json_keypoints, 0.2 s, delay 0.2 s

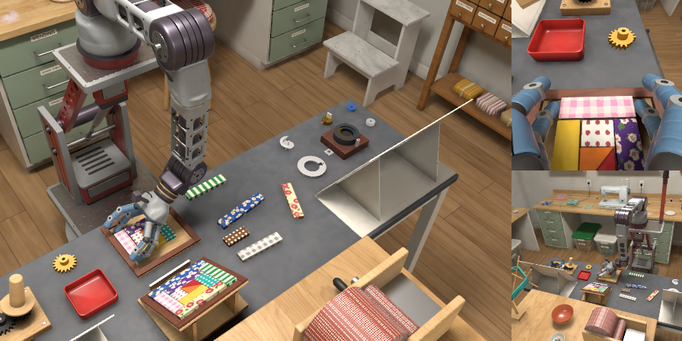R 540 -222 38, 1 -80 -60, -100 -1 -1, 110, tips 18 -63 147, 18 63 147, -18 56 149, -18 -57 148. Base. Camera 1392 -541 1200, -53 46 -72, 62 78 5
{"arm": {"points": [538.2, -125.6, 110.1, 604.9, -220.7, 38.6, 475.0, -222.5, 37.8], "thumb": [18.4, -63.2, 146.9], "index": [18.4, 62.7, 146.9], "middle": [-18.4, 56.4, 148.5], "ring": [-18.4, -56.9, 148.5]}, "base": [0.0, 0.0, 0.000]}

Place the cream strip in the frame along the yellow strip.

{"arm": {"points": [537.4, -123.1, 119.5, 613.9, -216.9, 48.2, 467.9, -221.5, 47.1], "thumb": [18.4, -79.8, 142.9], "index": [18.4, 80.5, 142.7], "middle": [-18.4, 80.7, 142.6], "ring": [-18.4, -80.5, 143.2]}, "base": [0.0, -0.2, 0.000]}
